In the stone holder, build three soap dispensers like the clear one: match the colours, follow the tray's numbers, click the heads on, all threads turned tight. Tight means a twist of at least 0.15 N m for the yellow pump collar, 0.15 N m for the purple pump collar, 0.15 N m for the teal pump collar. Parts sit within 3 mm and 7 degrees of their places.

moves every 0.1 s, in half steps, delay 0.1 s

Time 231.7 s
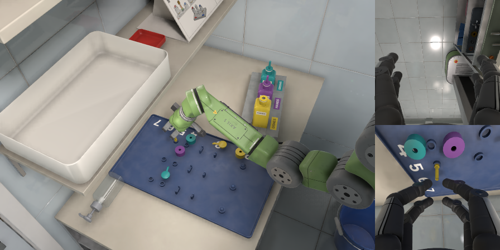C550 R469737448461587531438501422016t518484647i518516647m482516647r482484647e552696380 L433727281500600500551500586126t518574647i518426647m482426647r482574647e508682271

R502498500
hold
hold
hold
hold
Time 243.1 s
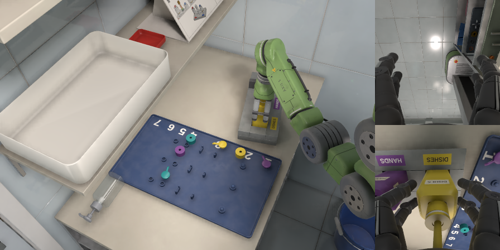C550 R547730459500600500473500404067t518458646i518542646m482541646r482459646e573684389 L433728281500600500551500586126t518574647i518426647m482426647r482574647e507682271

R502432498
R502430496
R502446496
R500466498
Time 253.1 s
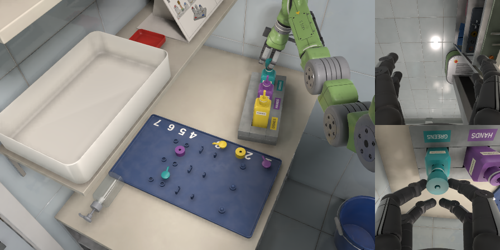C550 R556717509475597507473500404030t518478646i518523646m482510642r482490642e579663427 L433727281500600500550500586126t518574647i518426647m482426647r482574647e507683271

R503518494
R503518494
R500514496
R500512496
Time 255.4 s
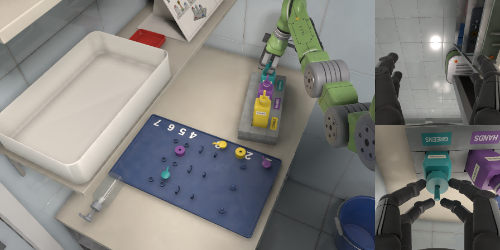C550 R556722508475597507473500404038t518473647i518527647m482514643r482486643e580665427 L433727281500600500551500586126t518574647i518426647m482426647r482574647e507682271

Rt500497500i500503500m500514503r500487503
Rm500510502r500490502
R502498498500500498500m500506501
R504500496499500492500r500496501
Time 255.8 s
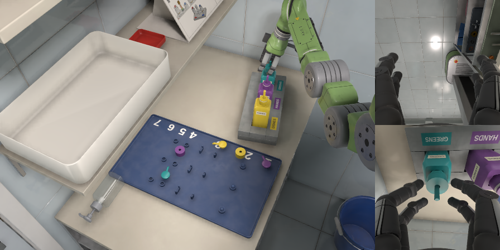C550 R556722508476597507473500404044t518470647i518530647m482528646r482472646e579665427 L433727281500600500551500586126t518574647i518426647m482426647r482574647e507682271

R507500495495500486500
R509500495492500477500
R511500495493500471500
R511498495494500473500
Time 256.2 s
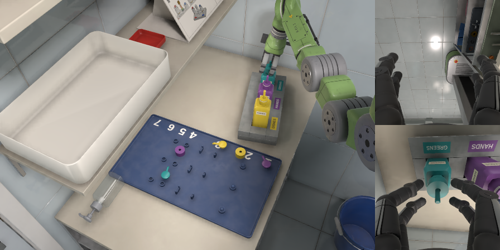C550 R558723508491600502473500404044t518470647i518530647m482529646r482470646e576659430 L433727281500600500551500586126t518574647i518426647m482426647r482574647e507682271

R509498493496494480500e481478510
R507498495497462490500e489488505
R503498494498428496500
R502496496500412500500
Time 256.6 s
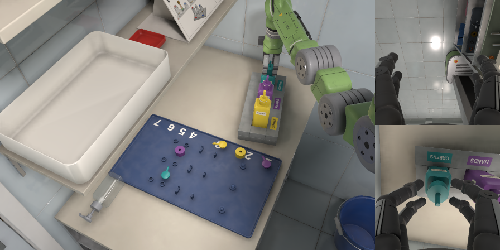C550 R560723507500600499500499400044t518470647i518530647m482529646r482470646e573656431 L433727281500600500551500586126t518574647i518426647m482426647r482574647e507683271

R500496496502410500500
R502496496502410500500
R500498496500410500500
R500498496500408500500
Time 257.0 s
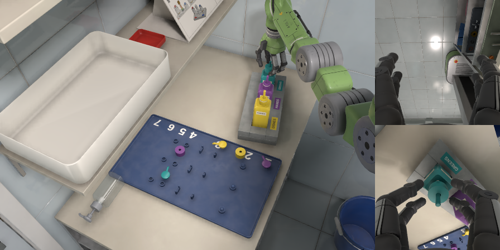C550 R560723507500600500555500417044t518470647i518530647m482529646r482470646e573654431 L433727281500600500551500586126t518574647i518426647m482426647r482574647e507683271

R500498496500408500500
R500498496500410500500
R502496496500416500500
R502496496502446500500
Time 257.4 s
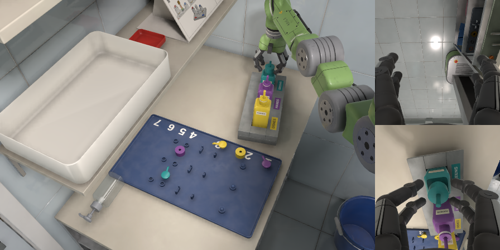C550 R560723507500600500597499476044t518470647i518530647m482529646r482470646e573649432 L433727281500600500551500586126t518574647i518426647m482426647r482574647e507683271

hold
R500498496500498500500
Rt500503500i500497500m500498500r500503500
Rt500505500i500495500m500496500r500505500
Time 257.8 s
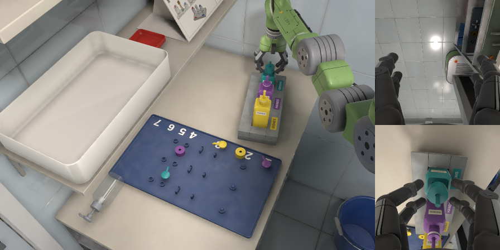C550 R560723507500600500599500485044t518470647i518530647m482529646r482470646e573649432 L433727281500600500551500586126t518574647i518426647m482426647r482574647e507683271

Rt500505500i500495500
Rt500505500i500495500m500496500r500505500
Rt500505500i500495500m500496500r500505500
Rt500505500i500495500m500496501
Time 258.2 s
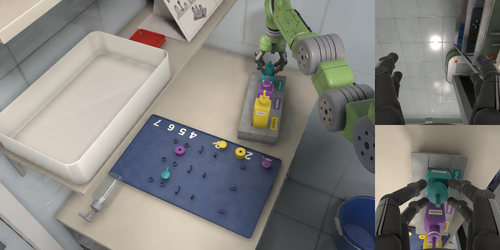C550 R560723507500600500599500485032t518476647i518525647m482525646r482476646e573649432 L433727281500600500551500586126t518574647i518426647m482426647r482574647e507683271

Rt500505500i500495500m500496501r500505500
Rt500505500i500495500m500496500r500505500
Rt500505500i500495500m500495500
Rt500505500i500495500m500494500r500505500
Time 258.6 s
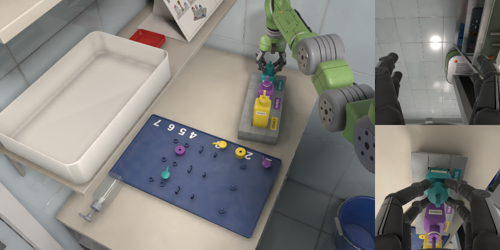C550 R560723507500600500599500485020t518483647i518519647m482520647r482482646e573649432 L433727281500600500551500586126t518574647i518426647m482426647r482574647e507683271

Rt500505500i500495500m500495500r500505500
Rt500505500i500495500m500499500r500502500
Rt500501499i500499499m500498499
Rt500504498i500494497m500492497r500506497
Rt500507497i500490496m500487496r500511496
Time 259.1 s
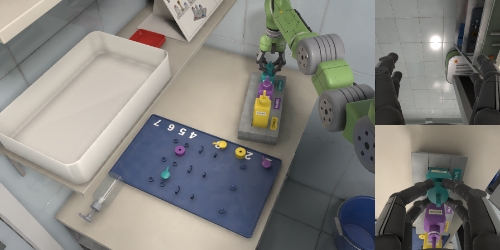C550 R560723507500600500599500485012t518487647i518515647m482519647r482483647e573649432 L433727281500600500551500586126t518574647i518426647m482426647r482574647e507683271

hold
R500496496500506500500
R500498496500542500500
R500498496500582500500i500492497m500490496
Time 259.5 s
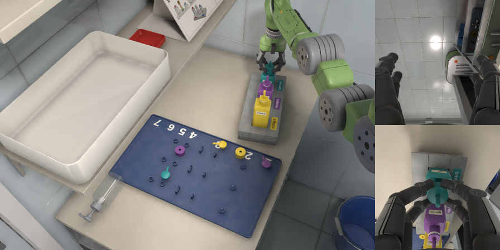C550 R560723507500600500599500483010t519487646i518514646m482516647r482485646e573649432 L433727281500600500551500586126t518574647i518426647m482426647r482574647e507683271

R500498496500602500500m500489496
R502498496502604500500t500507497i500490496m500488495r500511496
R500498496502604500500t500508496i500488495m500486494r500513495
R500498496500606500500
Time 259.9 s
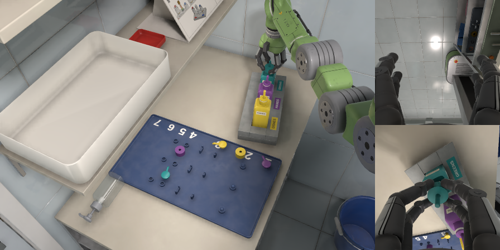C550 R560723507500600500559500419009t519488646i518513646m482516646r482485646e573656431 L433727281500600500551500586126t518574647i518426647m482426647r482574647e507683271

R500498496500606500500m500486495
R502498496500606500500
R502498496500606500500
R500498496500606500500
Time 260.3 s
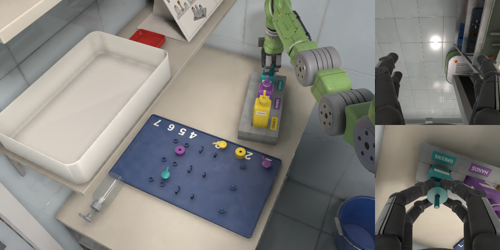C550 R560723507500600500494500400007t519489645i518512645m482516646r482485646e573658431 L433727281500600500551500586126t518574647i518426647m482426647r482574647e507683271

R500498496500604500500
R500498496500604500500
R500498496500606500500
R500498496500606500500
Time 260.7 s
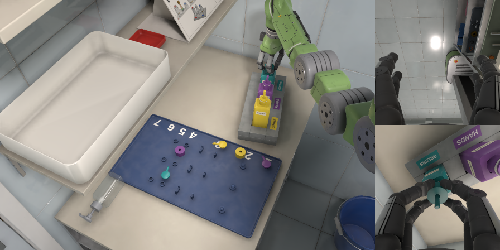C550 R560723507500600500426500433007t519489645i518512645m482516646r482485646e573661431 L433727281500600500551500586126t518574647i518426647m482426647r482574647e507683271

R500498496500604500500
R502498496500604500500
R502498496500606500500
R500498496500606500500
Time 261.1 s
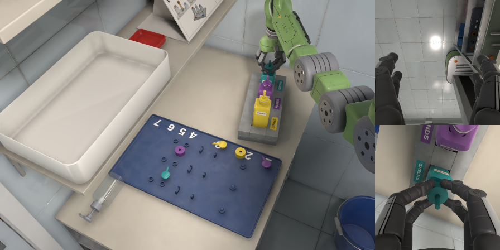C550 R560724507500600500400500504007t519489645i518512645m482516646r482485646e573663431 L433727281500600500551500586126t518574647i518426647m482426647r482574647e507683271

R500498496500606500500
R500498496502606500500
R500498496502606500500
R500498496500604500500
